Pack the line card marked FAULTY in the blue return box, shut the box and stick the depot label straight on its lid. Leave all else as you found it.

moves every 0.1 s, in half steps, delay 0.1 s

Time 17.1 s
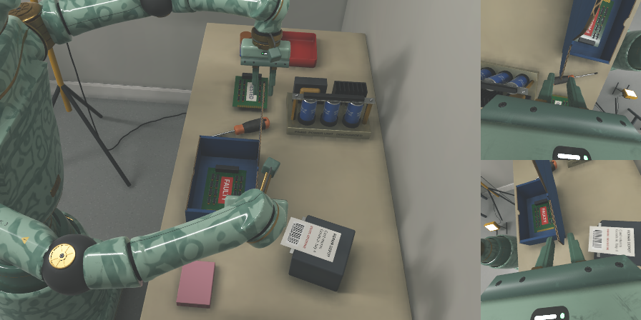C548 R514696391505574567600500492026e442666339 L519692468499598483400500508026e456651509

R499510516 L496504486
L498500493
hold
hold
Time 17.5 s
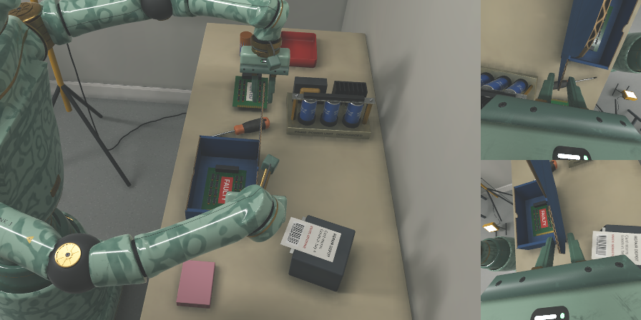C548 R514698394505574567600500492026e442667339 L519693466499598483400500508026e456651508

hold
R500500500500500500474 L497498501500500500475
hold
hold
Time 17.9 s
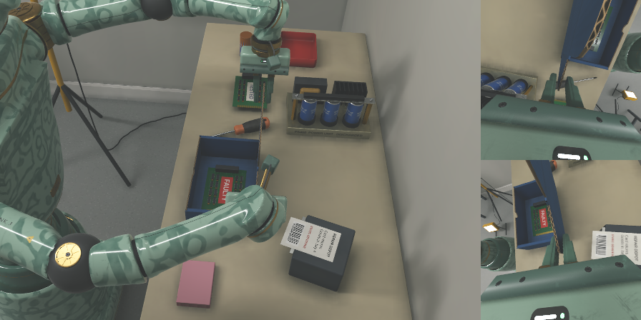C548 R514698394505574567600500492002e442667340 L519693466499598483400500508003e456651508

hold
R496498501500510500500 L496498501500490500500
R491498501500528500500 L492498499500474500500
R484500505498548499500 L484498497500454500500
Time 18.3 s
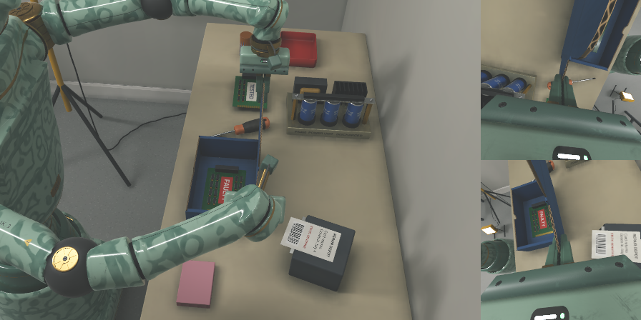C548 R514698394512574566598500482002e439668334 L518693466500598483400500498002e455651510

R477500507497566501500 L477498495500434500500
R475500513499574502500 L473498491498424499500e483472541
R477500518499576502500 L474498489498424499500
R479500520500574500500 L477498486498424499500
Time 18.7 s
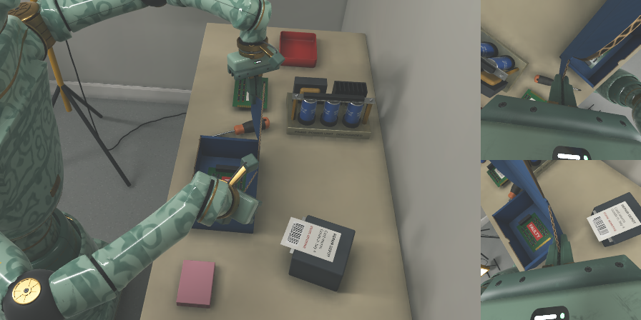C548 R509698396545574550574500433002e430663321 L513693464510598485415500447002e452646518

R481502521499570497500 L478498484499426497500
R482502522499568496500 L478500482497432495500
R484504522501564492500 L478502482494436492500
R484506522501556485500 L478504484492442487500
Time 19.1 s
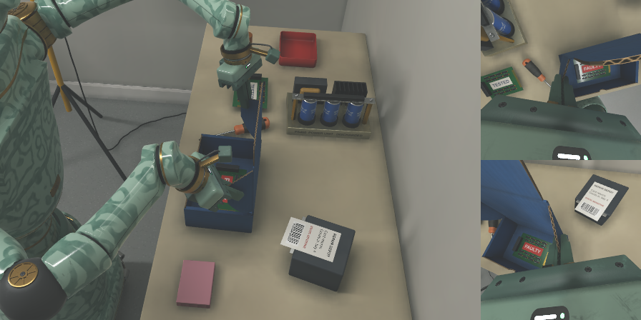C548 R505698400568571520529498404002e434657326 L508694460521597492455502411002e450640520

R482510522502550482500 L475508486492450480500
R482512517504544476500 L473510487491458476500
R481516515504534470500 L472514489490466472500
R481520513502524467500 L471520493490474467500
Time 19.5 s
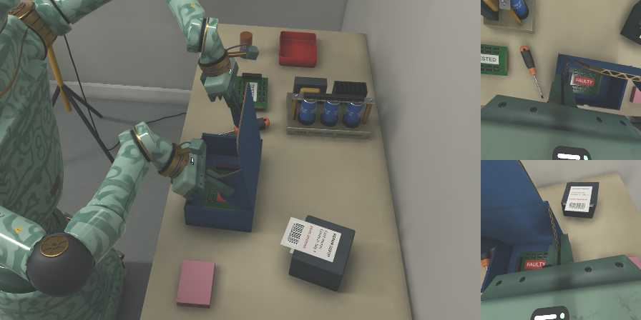C548 R501700403582558498498499400002e439658334 L503696458538592496485502401002e447636522

R480524510502514463500e516544535 L470524496491484463500
R480528508498506461500 L470528501494494460500
R482530505494496460500 L474532502498502460500
R482530503491492463500 L478532503502508463500
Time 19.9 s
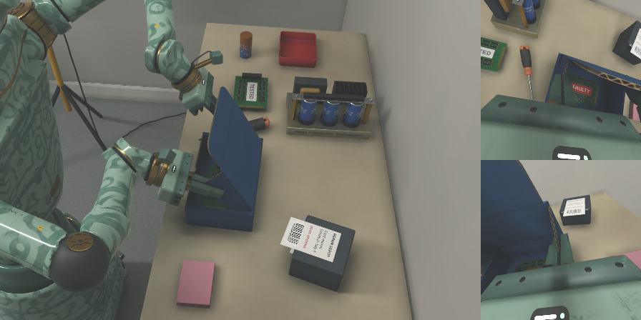C548 R496706405596526491490501401003e442672341 L496703458568573496495499400002e445637527

R485524499490492472500e492546499 L482526503504510470500
R491518501493492483500e491534495 L489518501504508480500
hold
R497504501
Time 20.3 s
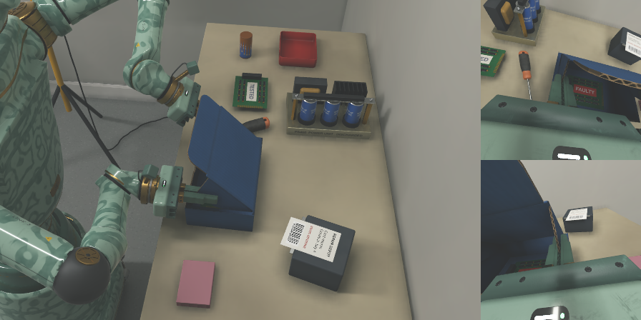C548 R494709404599509493493499400003e440680340 L493707459579561493490502401002e447642528

hold
L503500499
L503500499502500501540
L501498498502500501540
L500496500502500501540
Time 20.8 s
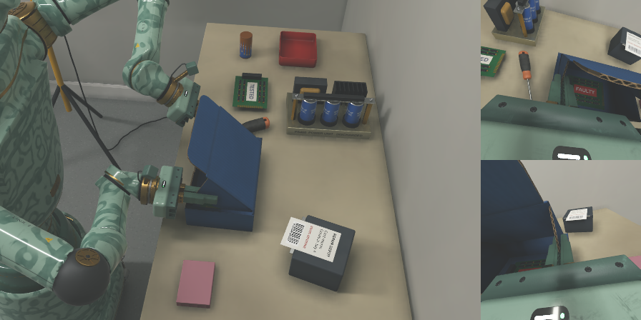C548 R494709405599510494494498400002e440680340 L493707458579561493490502401019e447642528

L497496501500500500524
L489490503
L470476503e490476505
L455456502506508502500e479458512
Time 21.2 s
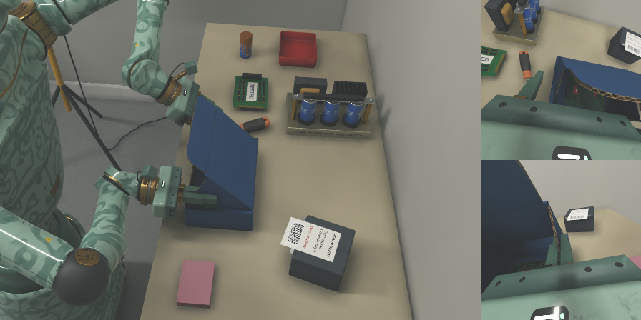C548 R494709405599510495495498400002e440679340 L492706458579562493490502401067e446642528

L450436499515520507500
L461426496527536513500
L487422489541554517500
L504424482548564522500
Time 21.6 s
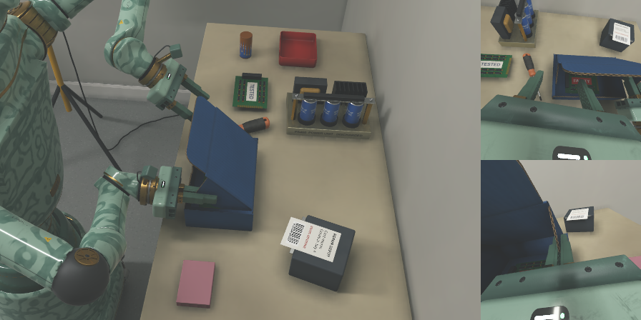C548 R494709405599510495495498400002e440679340 L482691458572568487469515406067e437628534

L511428472550570522500
L515440459550572522500
L519458441551572523500
L522476425551572523500
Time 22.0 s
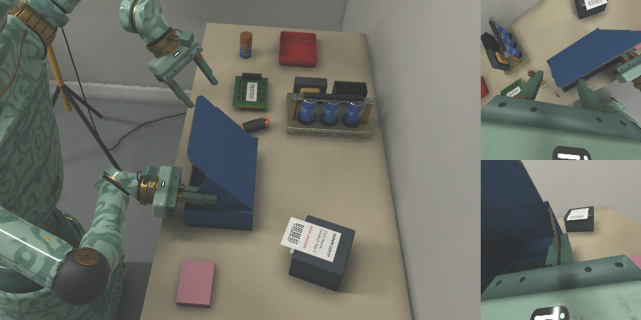C548 R494709405599510495495498400002e440679340 L486676451549586484423534446067e438621525

L528492414550570522500
L523506421542562520500
L507526446527540513500
L493542475513520504500
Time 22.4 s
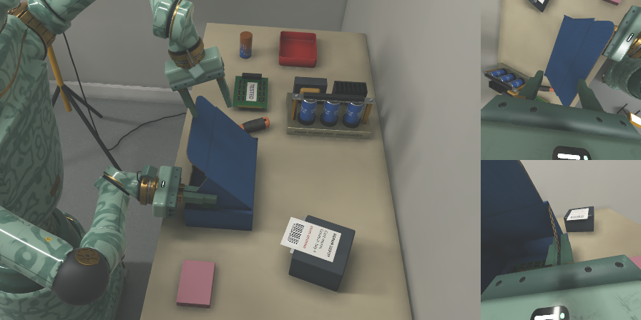C548 R494709405599510495495498400002e440679340 L491675435528596494404528497067e446622505

L485552495504508499500
L480558502
L487562502
L499568502
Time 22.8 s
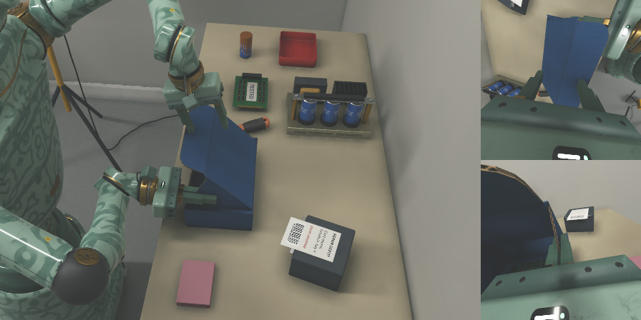C548 R494709405599509495495498400002e440679340 L488685431526597498404526508067e449627501

L515566501
L527560500
L536556499
L539550498
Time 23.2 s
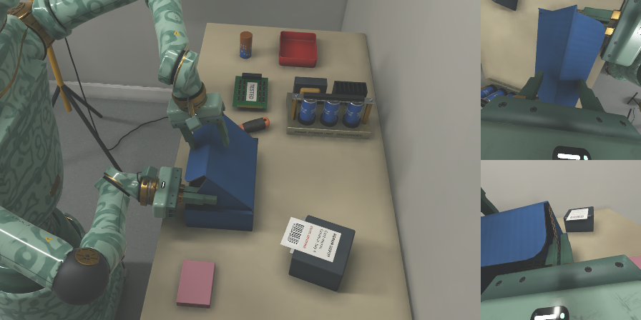C548 R494710405599509495495498400002e440679340 L491700431525597498404525508067e453636500

L534540498
L525528500
L515514501
hold
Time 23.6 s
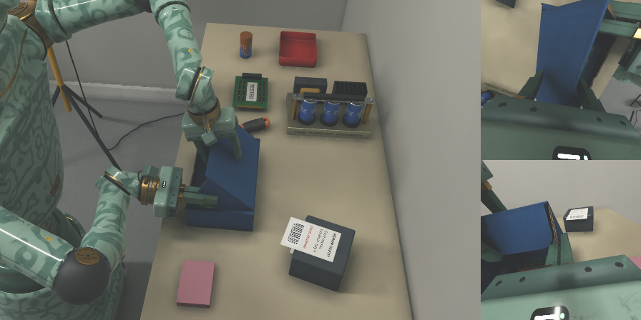C548 R494710405599510494494497400002e440679340 L496707431525597498404525508067e455641498

hold
R496500501500498500513
hold
R493500502
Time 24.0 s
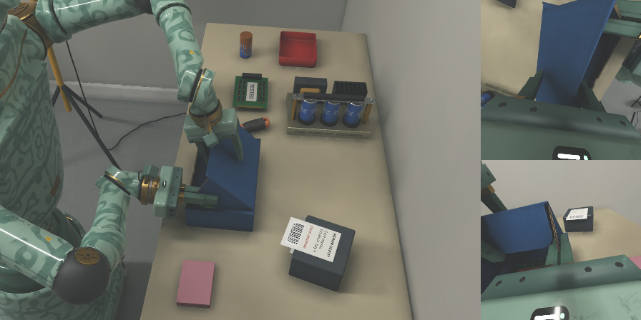C548 R494710405599511494495497400016e440679340 L497708431526597498404526508068e455641498

R489500501
R474498502
R452498505502500501500e483544493
R426500516503502505500e473576498
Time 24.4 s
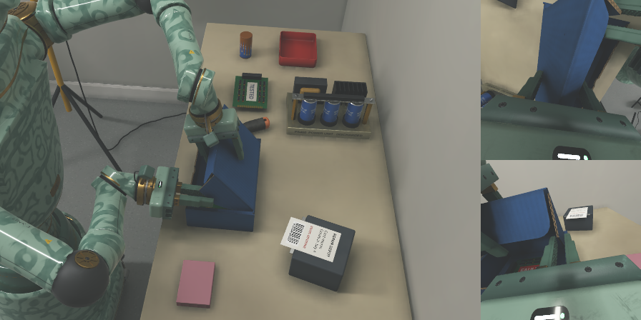C548 R491710405599511495495497400015e440681339 L497708431526597497404526508068e455641498

R411502528501502515500e463604516
R426508552505504535500e468612553
R453516575508508553500e474610599
R478526581506506546500e479584609 L499500502
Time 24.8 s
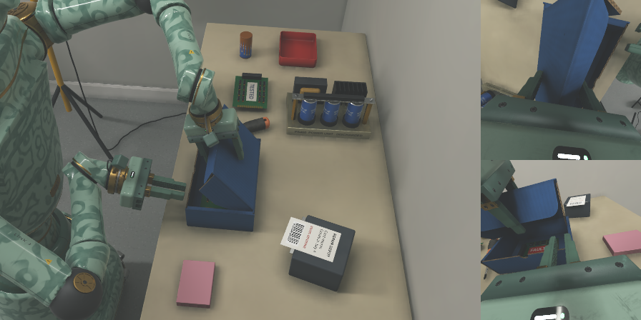C548 R473711413595531493493499400015e431707350 L497707431526596498404526508068e455641498

R496536572505504531500e491542587
R509546562503502516500
R521548553
R520540542
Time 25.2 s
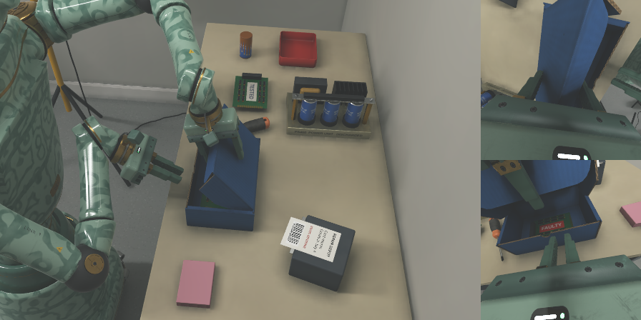C548 R473720429586551491490500401015e432711365 L497707431526596498404526508068e455641498

R515530530
R508516515
hold
hold
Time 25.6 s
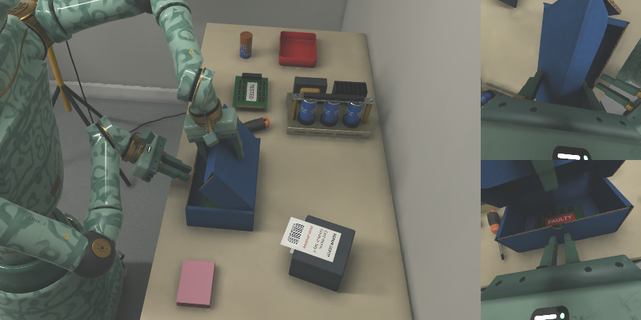C548 R476726434586550491490500401015e433710368 L497707431526596498404526508068e455641498

hold
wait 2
R500500500
R502500501
Re506492500
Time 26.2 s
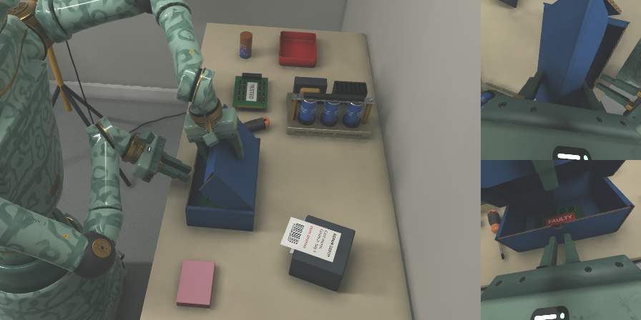C548 R476726434586550491490500400015e433710368 L497707431526596498404526508068e455641498

hold
hold
R498500499
R501500498500500500540 L498504499502500501503
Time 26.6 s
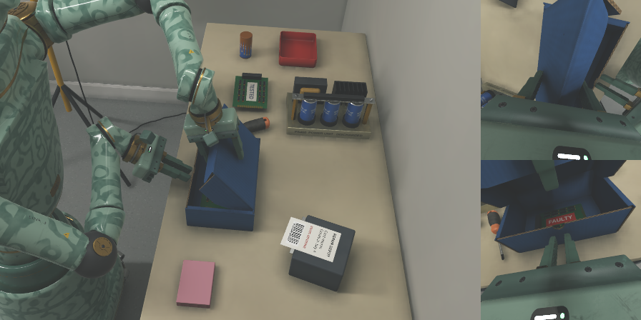C548 R476726434586550491490500401015e434709368 L497707431526596498404526508068e455641498

R503500499500500500540 L496510501
R505500497500500500540 L494520500
R509500497500498500524 L489530501
R509502497 L483534501
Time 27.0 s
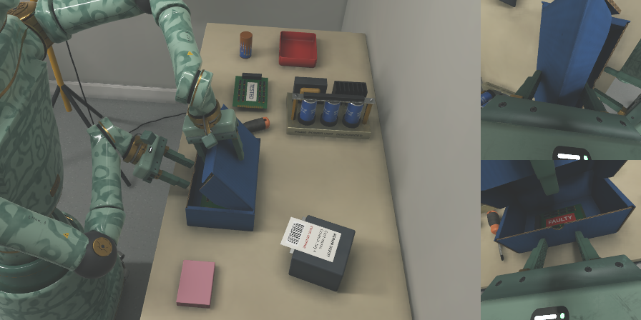C548 R477726434586550492490500400072e435708367 L496709431528596498404528508074e455642498

R507502498 L476536503499500508500
R507500498 L472536503500500513500
L467530504502500520500
R507498498 L465522503503500528500
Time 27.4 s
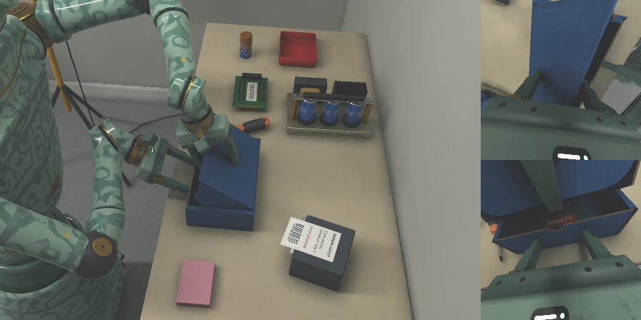C548 R478726434586550493491500400080e435707366 L493713431528596498404528508074e455643499

L467514504503498535500
L474514502504498539500
L485520501504500539500
L491522501503500530500
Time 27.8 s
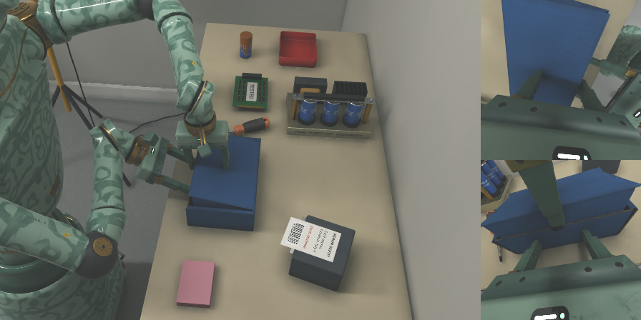C548 R478726434586550493491500400080e435707366 L487716432506600500400506508072e456646497

L494524500501500521500
L494520500501500515500
L494516500
hold
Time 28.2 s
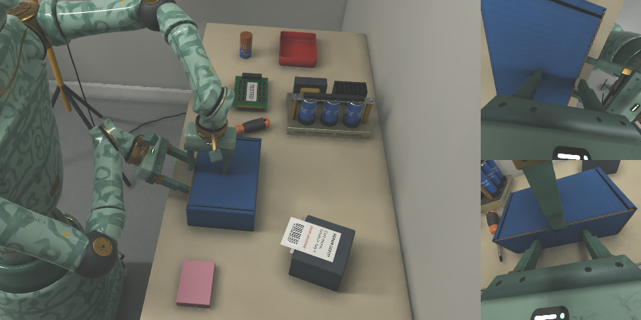C548 R478726434586550492491500400080e435707366 L487719432491600501401491508071e457650494

hold
hold
L494512500
L494514500
L494514500
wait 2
R498492499498500499468 L494506500500500506460
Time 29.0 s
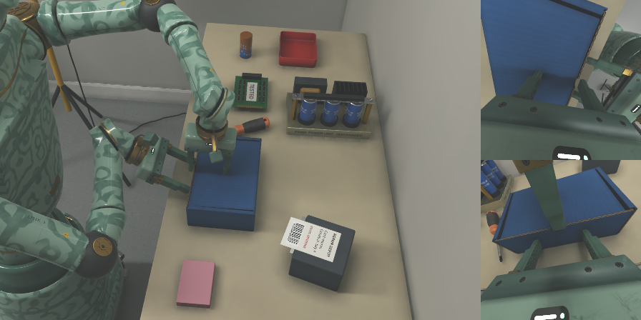C548 R478726434586550492491500400080e435707366 L487719432492600501401492507071e457650494

R490484497 L496494501500502506460
R483466486489496503500 L500476500501512503476
R482446471477490505500e497502489 L511460499503524497500
R502432448463482511500e512478470 L521462499504544493500
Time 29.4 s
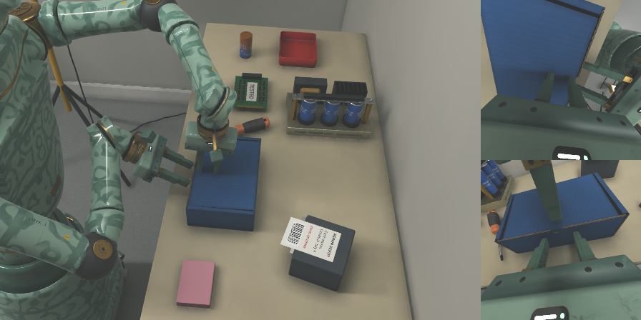C548 R476721431585551491494494400048e434709365 L487716432491600502401491514028e457649493

R532428428449478515500e524452453 L534468500503560490500
R559434420444476516500 L538472500504568489500
R576444422443474515500 L539476498505572485500e499500489
R586456423442474517500 L541476496505574485500
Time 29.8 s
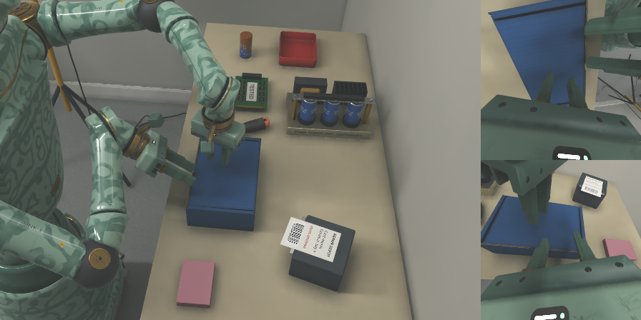C548 R483708418583555487510462408048e439698356 L494710432499600506414496551028e457649491

R594468425442474517500 L541474496505576485500
R601482430444474518500 L541476496505574485500
R605496435444474518500 L541474496505572485500
R604516445444474516500 L539476496504572487500
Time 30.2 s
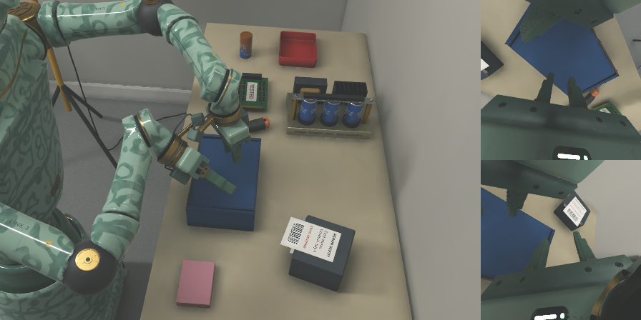C548 R507700400579557477536427442048e442678345 L504704431516599505462501593028e457651490

R594532457447474514500 L535478497504566487500
R570534472459480510500 L524484497503550490500
R543526484473488506500 L516488497502532492500
R518516495487492502500 L507492498501516496500
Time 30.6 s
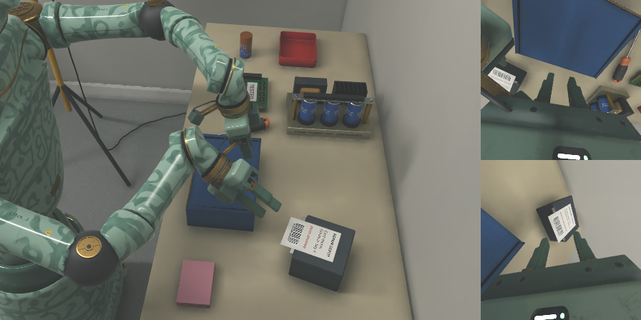C548 R526706392578555470550417476048e444676348 L511700430524597499505500600028e458654491

hold
R497502501500500500500
hold
hold
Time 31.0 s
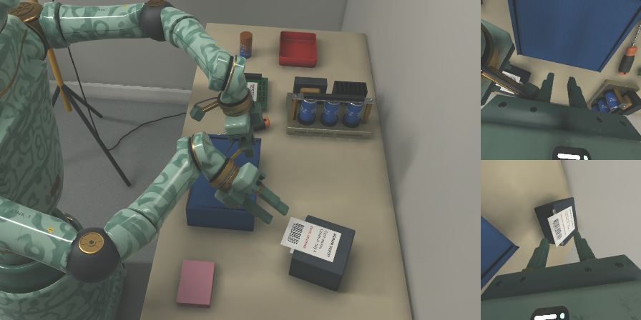C548 R527708392578554469551416480048e444676348 L512699430525597498510499600028e458654491

hold
R497500501
hold
R499500502
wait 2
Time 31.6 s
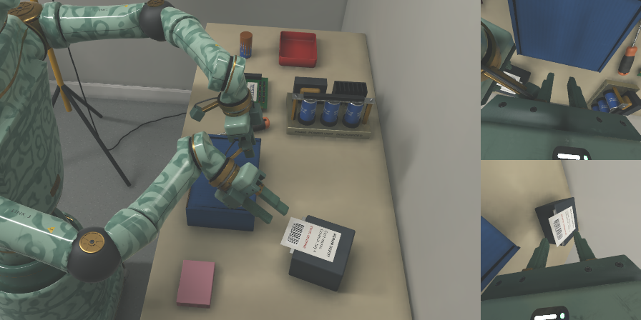C548 R527708392578554469551416480048e444676349 L512699430525597498509499600028e458654491

R508506496
R518512489
R528520486e503498505
R533524483
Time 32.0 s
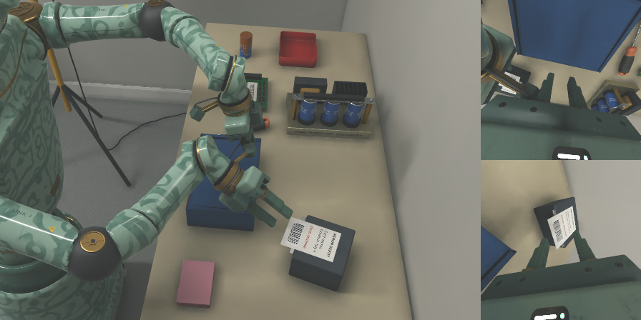C548 R530710391578555469551416480048e444677349 L512699430525597498509499600028e458654491

R526518485
R516512490
hold
R500500500
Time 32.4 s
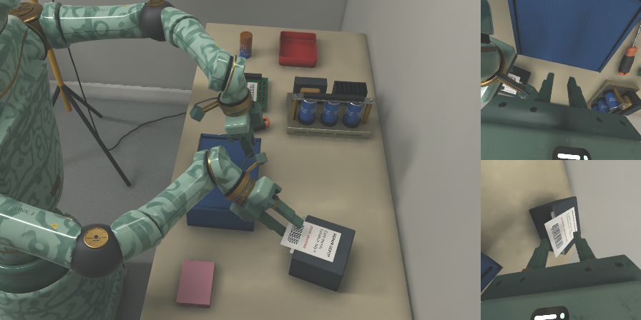C548 R535714388578554469551416480048e445677351 L512699430525597498509499600028e458654491

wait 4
R500498500
hold
hold
hold
R497498501500502500460
R497498501500502500460
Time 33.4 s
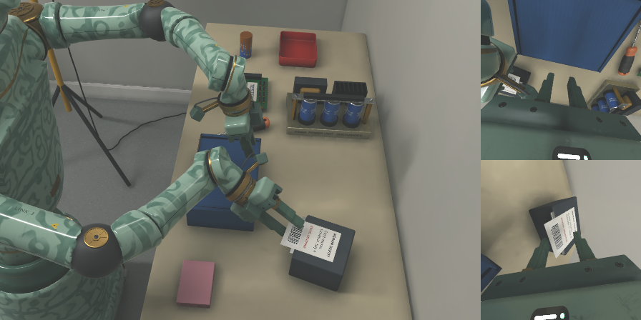C548 R536714388578554469551416480048e445677351 L512699430525597498509499600028e458654491

R500500500500500500460
R500500500500500500481
R498498499
hold
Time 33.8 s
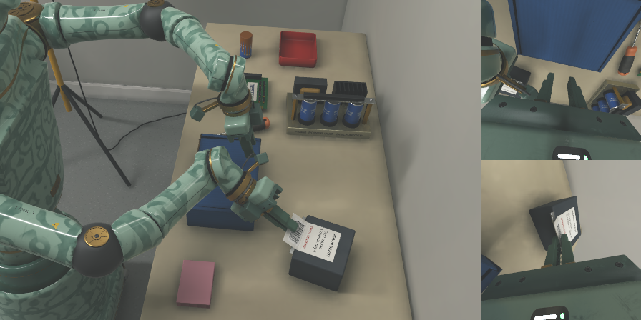C548 R536714388578554469550416480000e445677352 L512699430525597498509499600028e458654491

R496496501
R495490503
R492476504499500497500
R491460501496500492500
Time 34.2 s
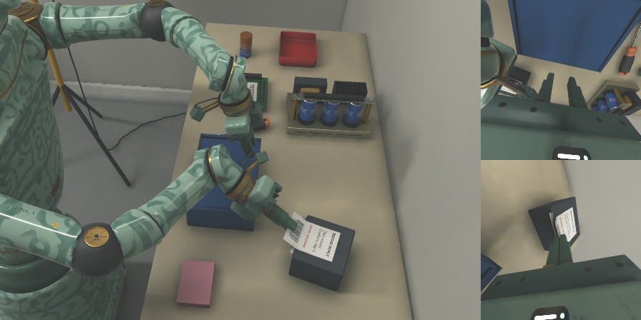C548 R535711388578554469550416480000e445676351 L512699430525597498509499600028e458654491

R485448508494498486500 L499498502
R474438515492496480500
R455442530492494479500e495488482
R432458547495488484500
